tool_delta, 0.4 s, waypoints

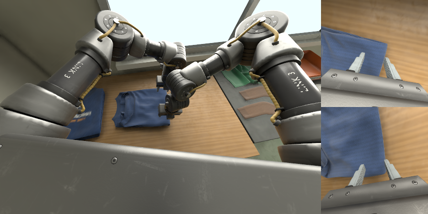R 29 552 265, -17 97 18, 98 15 10, 56. L 15 553 447, -18 97 18, 98 16 11, 56. Base. Head 6 60. Camera 619, 0 87 50, 100 0 0

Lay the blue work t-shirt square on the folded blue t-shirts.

R491517542497500499500 L492517542497500500500 B500500500
